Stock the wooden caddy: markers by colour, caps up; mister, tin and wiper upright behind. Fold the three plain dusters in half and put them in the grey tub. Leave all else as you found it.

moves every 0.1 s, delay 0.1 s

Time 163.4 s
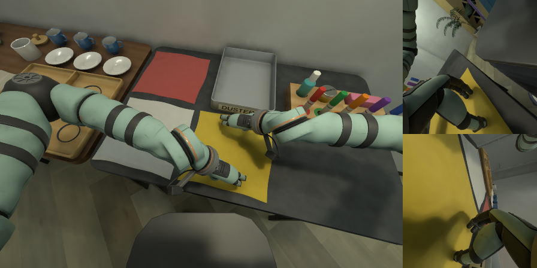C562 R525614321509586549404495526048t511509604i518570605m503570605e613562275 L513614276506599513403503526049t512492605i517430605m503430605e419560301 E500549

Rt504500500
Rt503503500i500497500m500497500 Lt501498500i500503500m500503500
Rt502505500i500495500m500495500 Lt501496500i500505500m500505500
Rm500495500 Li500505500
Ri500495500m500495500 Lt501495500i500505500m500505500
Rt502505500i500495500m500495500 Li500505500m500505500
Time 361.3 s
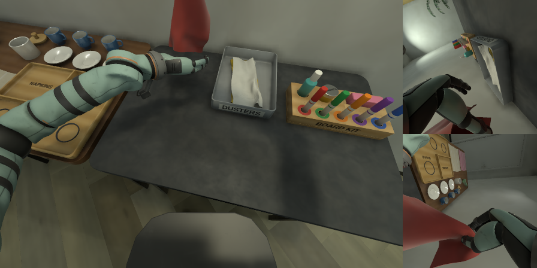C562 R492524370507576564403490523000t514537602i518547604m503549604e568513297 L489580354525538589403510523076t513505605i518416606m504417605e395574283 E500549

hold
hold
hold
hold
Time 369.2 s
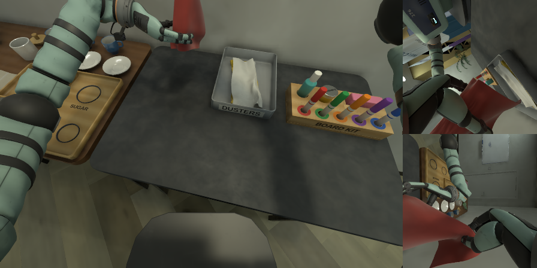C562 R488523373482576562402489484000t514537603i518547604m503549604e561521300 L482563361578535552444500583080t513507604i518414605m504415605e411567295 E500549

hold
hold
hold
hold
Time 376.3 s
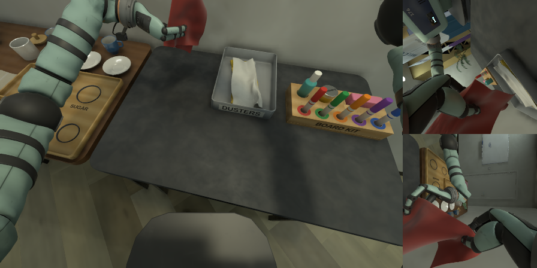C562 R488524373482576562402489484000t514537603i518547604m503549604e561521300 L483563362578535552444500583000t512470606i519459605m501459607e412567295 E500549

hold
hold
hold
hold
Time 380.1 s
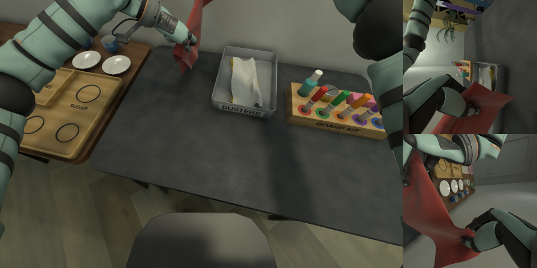C562 R496545387502580560401493513000t515536603i519546605m503548605e559527302 L488572357528581552412500547000t512470606i519459605m501459607e408555296 E500549

R505523506498504499500 L504507499489493505500
R505523506498504500500m500494497 L504507499489493505500
R506523505498504500500 L504508498488494506500
R505523505498503499500 L505507498488494505500
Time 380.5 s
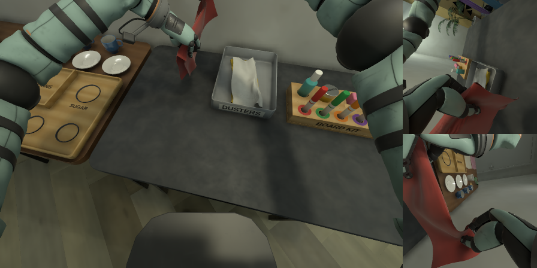C562 R498555391506582557402495518000t515536603i519546605m503548605e557532303 L489576357518589541408501539000t512470606i519459605m501459607e412551298 E500549

R505525504497502499500 L505508499490494505500
R505527503498502499500 L504509499490495504500
R505529502498501499500 L503509500490495503500
R506531502498501499500 L504510500490496503500
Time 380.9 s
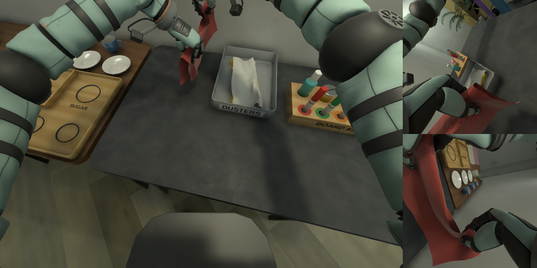C562 R500567393509584553402497522000t515536603i519546605m503548605e554538303 L490580356509596526405500531000t512470606i519459605m501459607e418549301 E500549

R505531501498501499500 L504510499490497503500
R504528500498500499500 L503509499491497503500
R503524499 L503507499493497503500
R503518499499500499500 L502505499494498502500
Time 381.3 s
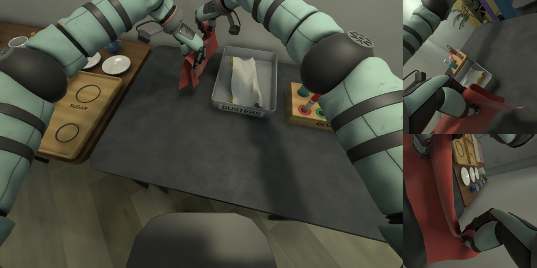C562 R502582395510586550403499522000t515536603i519546605m503548605e550544303 L492586356503600510403500525000t512470606i519459605m501459607e425549302 E500549

R504514499 L501504499496499501500
R502510497e481501498 L501502498497499501500
R501504496e487500497 L501500498
Re493500499
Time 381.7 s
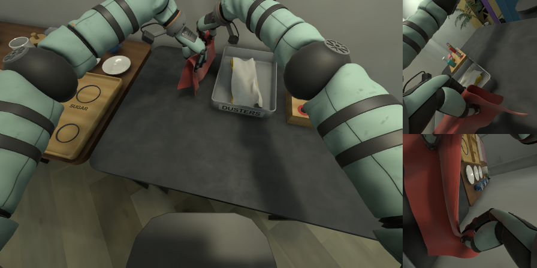C562 R503589397511587549402500522000t515536603i519546605m503548605e544547302 L492589357501600503403500523000t512470606i519459605m501458607e429550303 E500549

hold
hold
hold
hold
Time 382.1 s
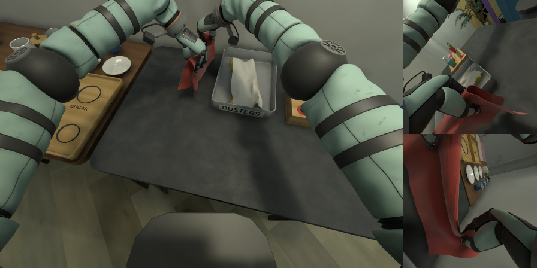C562 R503590397511587549403500522000t515536603i519546605m503548605e543547302 L493589357501600503403500523000t512471606i519459605m501458607e430550303 E500549

hold
hold
hold
hold
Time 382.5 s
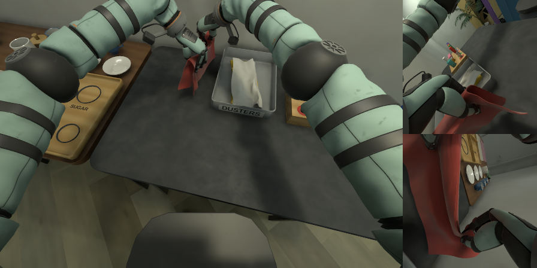C562 R503589397511587549403500522000t515536603i519546605m503548605e543547302 L493589357501600503403500523000t512471606i519459605m501458607e430550303 E500549

hold
hold
hold
hold
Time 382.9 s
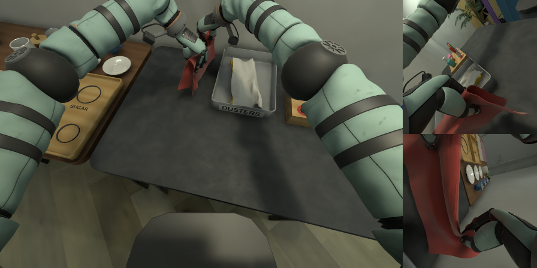C562 R503589397511587549403500522000t515536603i519546605m503548605e543547302 L493589357501600503403500523000t512470606i519459605m501458607e430550303 E500549

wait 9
R504500495 L503500497
R507502495501500500500 L507502497
R509503496502500500500 L511503497
R512504496502500500500 L514504498
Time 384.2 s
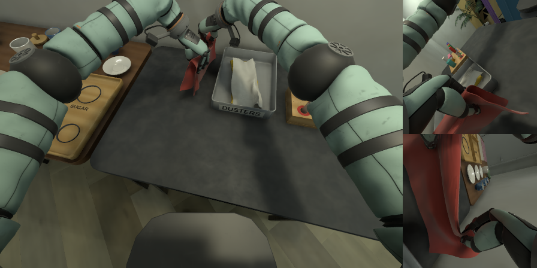C562 R504591397511586550403500522000t515536603i519546605m503548605e547548303 L495590356501600503403500523000t512471606i519459605m501458607e431550303 E500549

R515505496 L517505497
R517505496 L520505496
R519505495 L521505495501500500500
R520504494 L521505495502500500500e516500500
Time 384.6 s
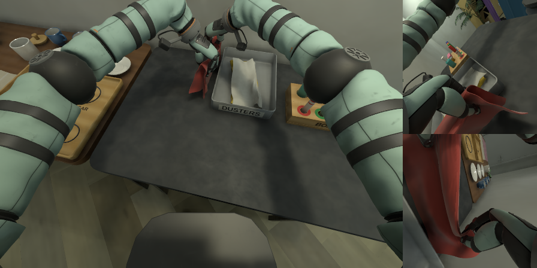C562 R510593396511585551403500522000t515536603i519546605m503548605e555550303 L503593356501600503403500523000t512470606i519459605m501458607e437551303 E500549

R520503494498500500500 L521504495
R520503495497500501500 L521504494
R520503494497500501500 L521504493
R521504493497500500500 L520504493
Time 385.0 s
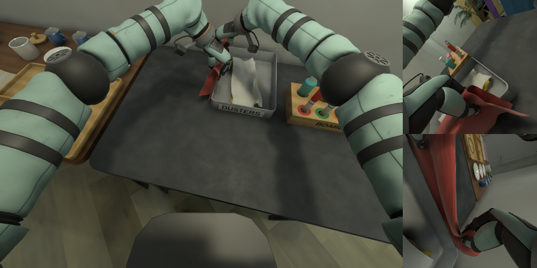C562 R519595395511587548403500522000t515536603i519546605m503548605e563552302 L512595354501600504403500523000t512470606i519459605m501458607e443551303 E500549

R520504493497500500500 L520505493
R520505494497500501500 L520506493501500499500
R520506494497500501500 L519507493
R519506494497501501500 L519508493502500500500
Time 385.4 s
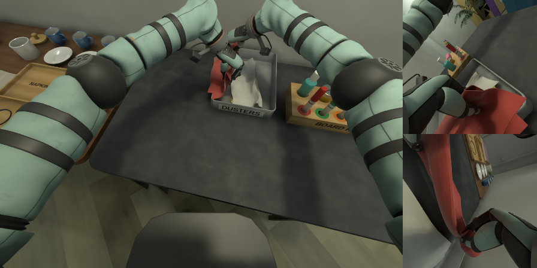C562 R528598393510589544402500522000t515536603i519546605m503548605e569554301 L521598352501600505403500523000t512470606i519459605m501458607e451552302 E500549

R519507493497500501500 L519508493
R518507493497500500500 L518508493502499499500
R517507494497500500500 L518507493502499499500
R517506494 L517507493502500500500
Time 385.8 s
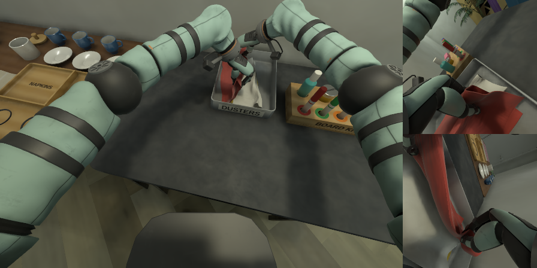C562 R536602391509591540403500522000t515536603i519546605m503548605e574556300 L530603350502600507403500523000t512470606i519459605m501458607e458554300 E500549

R515505494498500500500 L515505493502500500500
R512504495498500500500 L512504494502500499500
R507502496 L508502496
R504500497499500500500 L504501496501500500500
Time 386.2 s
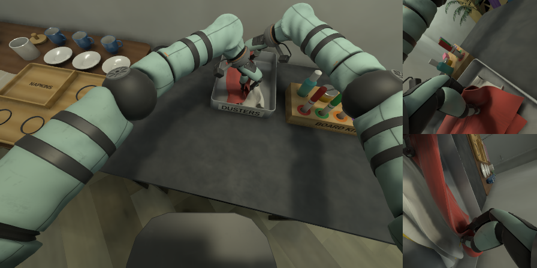C562 R543605389509592537403500522000t515536603i519546605m503548605e576558299 L536606349502600509403500523000t512470606i519459605m501458607e465555298 E500549

L501499496
hold
R499498497
hold
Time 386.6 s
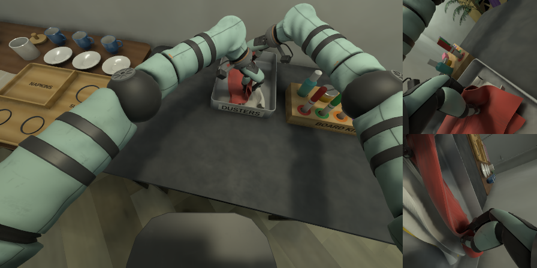C562 R544606389508593536402500522000t515536603i519546605m503548605e576558299 L538606348502600510403500523000t512470606i519459605m501458607e467555297 E500549

hold
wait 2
R498498498
R497497497
hold
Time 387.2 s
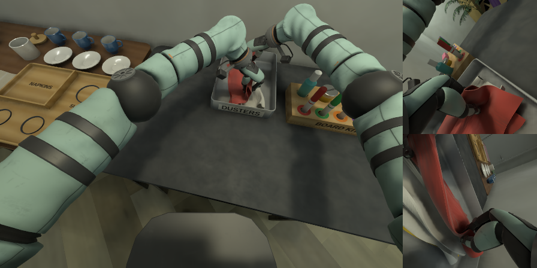C562 R544606389509593536402500522000t515536603i519546605m503548605e576558299 L538606348502600510403500523000t512470606i519459605m501458607e467555297 E500549

hold
hold
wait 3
R500498498t500511495i498492496m501496498 L499498497t503478492i498510496m503507496
R501498497t499498499i499503499m501505500 L501498497500500499500t501494497i499494501m502495499
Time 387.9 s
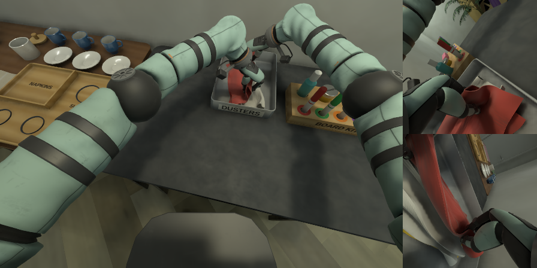C562 R543606389509593536402500522000t515536603i519546605m503548605e577558299 L538606348502600510403500523000t512470606i519459605m501458607e467555297 E500549

R502497497t498482502i499515501m500514501 L502498496t501512499i500480501m501480499
R503497497t498477502i500519501m500517501 L502497496500500499500t500519499i500475500m500479499
R503497497t499479501m500513500 L502496496t500521500i499478499m500483499
R504496496t500489500 L503496496500500498500t500512500m501489499
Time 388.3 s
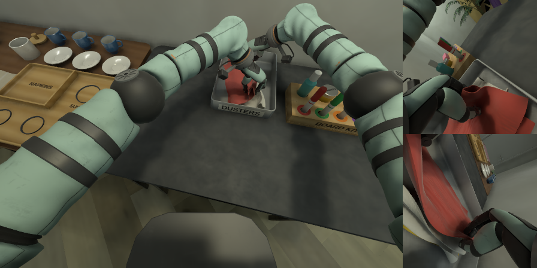C562 R544605389509593536402500522022t513524604i518558606m503559606e578558299 L539606348503600509403501523021t513478605i519445607m503443606e469555296 E500549

R504495496t500496500 L503496495501500497500i499495499
R504495496499500500500e498495501 L504495495501500496500t500501500
R504494496 L504494495501500496500
R505492497499500499500 L505492495501500496500
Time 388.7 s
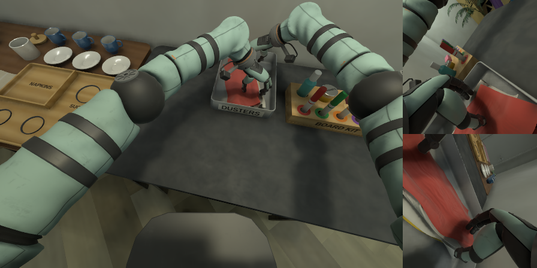C562 R546605388509593536402500522040t513513605i518566606m504566605e579557298 L541605348506599510403504523044t513489605i518432605m504433605e469555296 E500549

R506491496 L505491495501500495500
R506489496499500499500 L505490495501499494500
R506488496 L505488495501499494500
R506486496499501499500 L505486495500500495500
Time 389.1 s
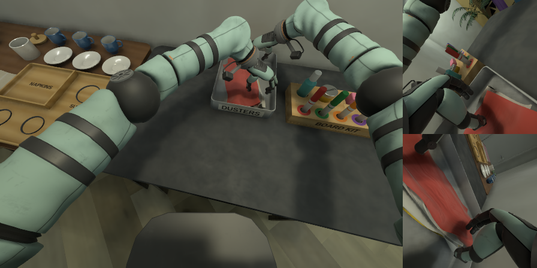C562 R549601388510593534402502522040t513513605i518566606m504566605e581555298 L545602346514598511403511522044t513489605i518432605m504432605e466556297 E500549

R506484495 L505484495500500495500e498495502
R505482495499500500500 L504483494501500495500e494495503
R503481496 L501483494
R500481495 L498482496
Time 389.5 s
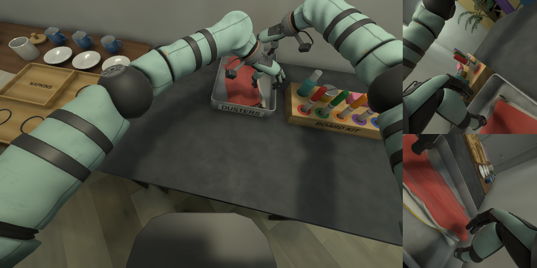C562 R553595387511594533403503523040t513513605i518566606m504566605e584551297 L548596345521597512404518522044t513489605i518432605m504432605e462555299 E500549

R499482495 L497483496
R500482496 L497483496
R499483496 L497485496
R499486496 L497487496
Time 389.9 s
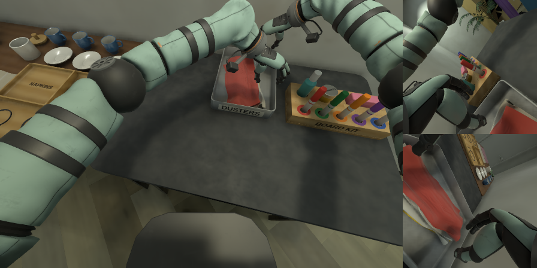C562 R553588386510594533403503523040t513513605i518566606m504566605e586548297 L548589344522597513404518522044t513489605i518432605m504432605e460552300 E500549

R499491497 L497491497
hold
hold
hold
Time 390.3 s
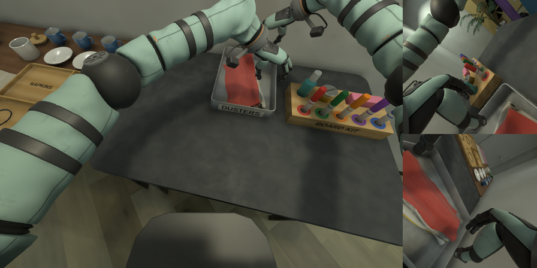C562 R553585385510594533403503523040t513513605i518566606m504566605e586547297 L547586343522597512404519522044t513489605i518432605m504432605e459550301 E500549

hold
hold
L497498498
hold
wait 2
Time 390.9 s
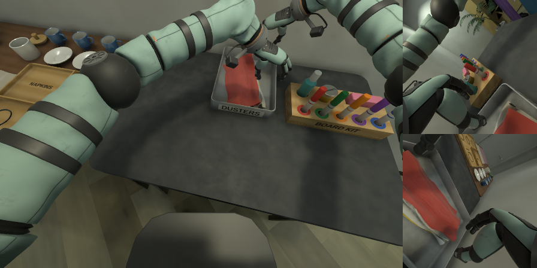C562 R553585385510594533403503523040t513513605i518566606m504566605e586547297 L547586343522597512404519522044t513489605i518432605m504432605e458550301 E500549

Rt500505500i500495500m500495501 L493494496t500505500i500495500m500495500
L487490493t500511500i500489500m500489500
Rt500502500i500499500m499500500 L481486491t500515500i500484500m500484500
Rt500507499i500495499m500498499 L476483490t500517498i500484499m500482500
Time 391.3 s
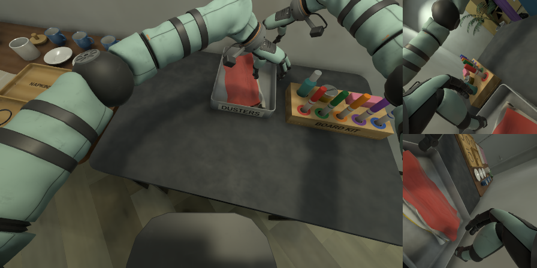C562 R553585385510594533403503523034t513516605i518563606m504562606e586547297 L544584342522597513404518522053t513494605i518428605m504428605e454550302 E500549

Rt500501500i500499500 L471482488500500501500i500489499e468490504
Rm500498500 L467482486e464489503
R495499498 L463484485
R489500498501500500500 L460487484499500501500
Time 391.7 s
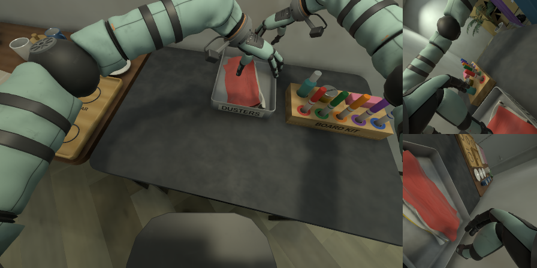C562 R553585385510594533403503522029t513519605i518561606m503561605e586547297 L533577338521597514404518522080t513509603i518411604m504411606e439546304 E500549

R484500499503500501500 L459490484
R481501500504500502500 L459493484499501501500
R478502500504500502500 L459495483
R476503499504500503500 L459495483500500501500
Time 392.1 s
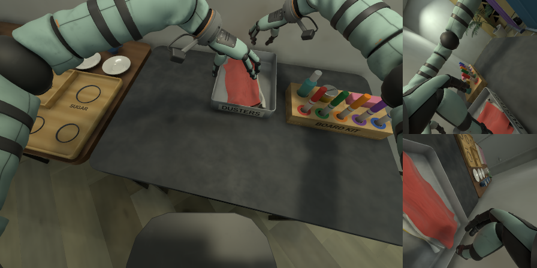C562 R548585385509593535403501523030t513518605i518561606m503561605e586548297 L518573332520597514404517522080t513510603i518411604m504410605e420544301 E500549

R475503499504500503500e492503503 L459495484e464495486
R475502500504500502500 L460494484499501501500
R476501500504500502500 L460494484499501502500
R476503499504500503500 L462495484
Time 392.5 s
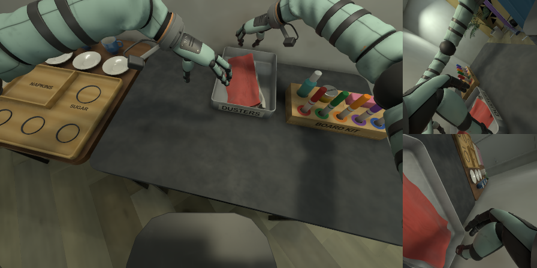C562 R536588387506591541403496523030t513518605i518561606m503561605e584549298 L498572324519597514404516522080t513510603i518411604m504410605e402543295 E500549

R476503500504500503500 L465495486
R477503500504500503500 L468495487
R478502500504500502500 L471496488
R480502500504501502500 L475496489
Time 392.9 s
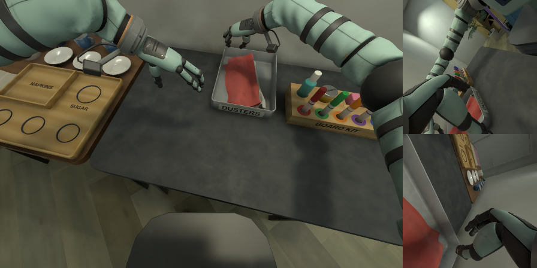C562 R527589387503589546403491522030t513518605i518561606m503561605e581552299 L484570319518597514404515522080t513510603i518411604m504410605e389541286 E500549

R483501499503500502500 L479496491500500501500
R486501499502500501500 L482497492
R489501499502500501500 L486497494
R491500499502500501500 L489497495
